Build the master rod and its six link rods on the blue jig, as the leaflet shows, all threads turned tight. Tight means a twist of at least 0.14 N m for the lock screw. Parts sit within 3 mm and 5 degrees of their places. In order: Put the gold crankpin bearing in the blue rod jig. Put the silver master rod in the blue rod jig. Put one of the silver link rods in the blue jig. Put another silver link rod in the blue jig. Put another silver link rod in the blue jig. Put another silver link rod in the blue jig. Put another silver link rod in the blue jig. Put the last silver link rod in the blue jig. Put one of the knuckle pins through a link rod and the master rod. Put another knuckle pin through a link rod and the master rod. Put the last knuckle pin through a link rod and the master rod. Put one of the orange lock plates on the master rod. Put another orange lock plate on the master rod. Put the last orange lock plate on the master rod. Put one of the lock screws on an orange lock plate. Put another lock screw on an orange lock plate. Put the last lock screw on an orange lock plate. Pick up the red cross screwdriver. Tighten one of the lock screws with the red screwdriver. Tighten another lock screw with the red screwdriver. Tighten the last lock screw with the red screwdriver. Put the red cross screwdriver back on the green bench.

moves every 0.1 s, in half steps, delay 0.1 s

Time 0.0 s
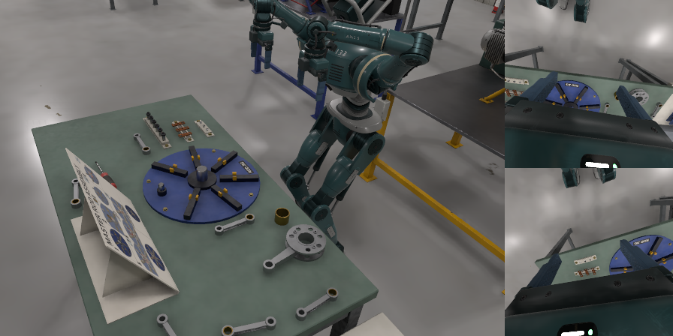C537 R517665639500600500543500410110e515622713 L557661573500600500543500410110e630613555

hold
B503501502
B511504506
B522508511
B533512517
B542516522
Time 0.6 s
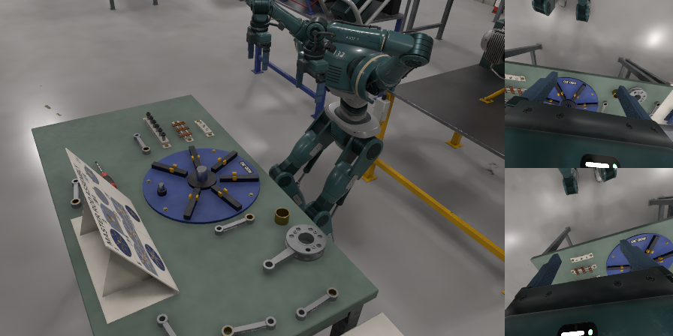C537 R513664632500600500545500411110e511622708 L555661567500600500546500411110e629613552

B550520527
B555522529
B559523531
B560523532
B560523532
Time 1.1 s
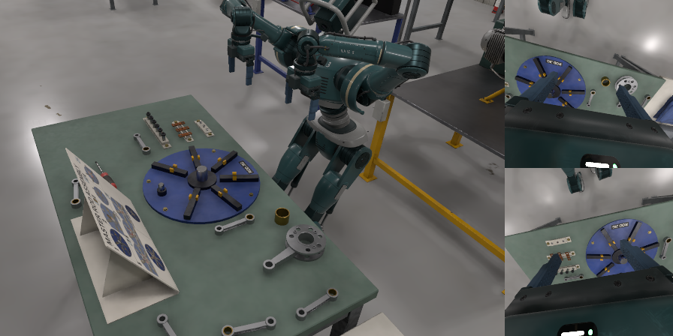C537 R497665598500600500555500416110e488622675 L545661537500600500555500416110e621613532

B557522531
B553521528
B545518524
B538515520
B528511516
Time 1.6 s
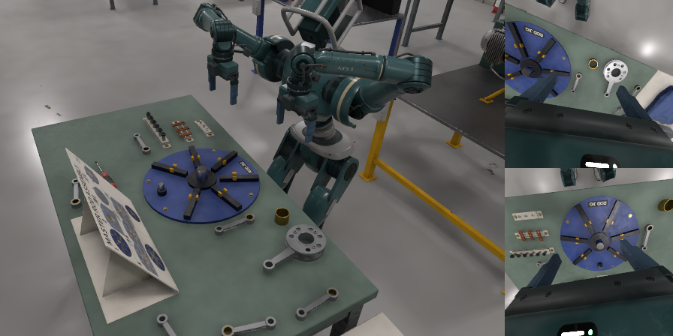C537 R484665562500600501563500423110e467622636 L539661507500600500563500423110e615613509

B518506510
hold
hold
hold
hold
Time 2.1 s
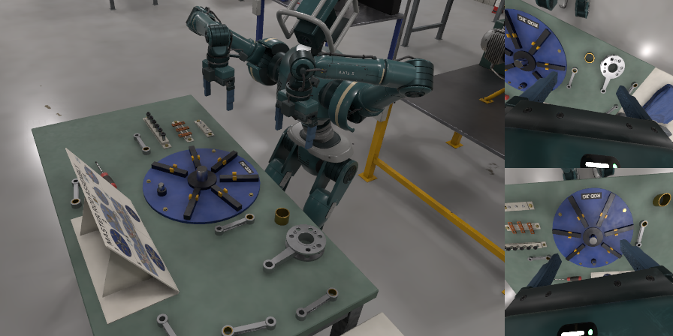C537 R482664555500600500565500424110e461622625 L539661501500600500565500424110e613613503

hold
hold
hold
hold
L502500496
L508498488498498501500
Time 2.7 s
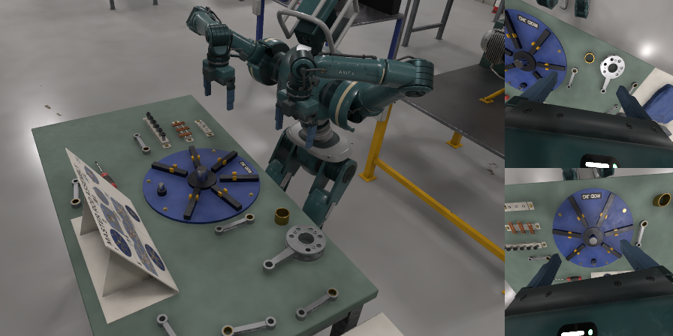C537 R482664554500600500565500424110e461622625 L539661501500600500565500424110e613613503

L516496479497494503500
L526496469497490503500e528504506
L536494458495488504500e536504509
L545494448494486505500e546510509
L554498443494484505500e550518508
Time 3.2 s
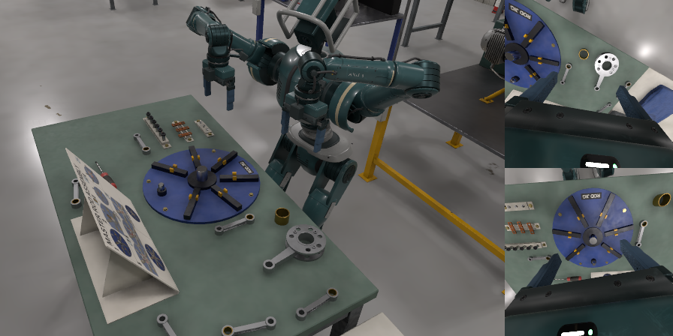C537 R482665554500600500565500424110e461622625 L544660494498600497570500429110e619614503

L563502441495482504500e555524507
L569506439495482504500e558530507
L574514439497482505500e559538506
L577524443499482506500e559546506
L575534447501484504500e555554504
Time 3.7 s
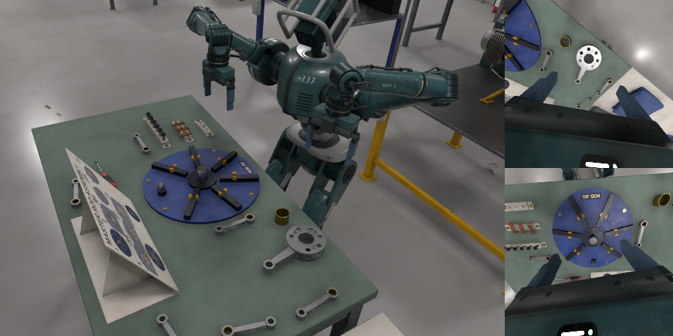C537 R482665554500600500565500424110e461622625 L562661478493600493581501441110e635622505

L570544453503486503500e548560499
L562554459505490503500e542564497
L550562467507494502500
L537568473507498502500
L522572480507502502500e513572484
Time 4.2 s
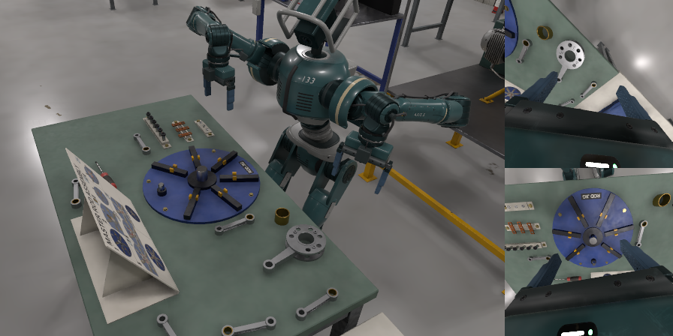C537 R482665554500600500565500424110e461622625 L580674466489599496587507451110e648639505

L506572485507506499500e499572477
L492570491506510498500e490568475
L481566495505512496500e484562474
L470558498503516497500e477552472
L464550501502518496500e470544473
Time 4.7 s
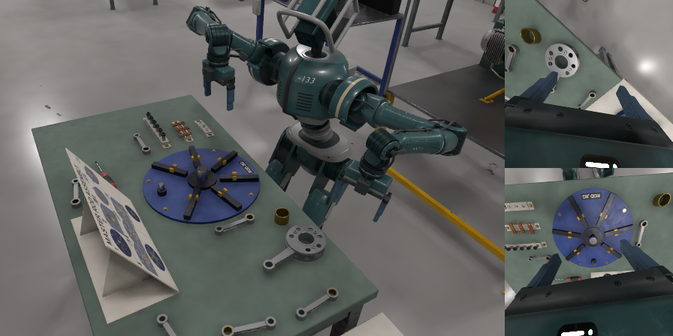C537 R482664554500600500565500424110e461622625 L580693462489599503583511446110e647658499

L461542503501518494500e467540472
Re500500500 L460534504498518494500e464528475
L460526502495518494500e465520477
L462518500495516494500e463514476
L468516502495514494500e468512482
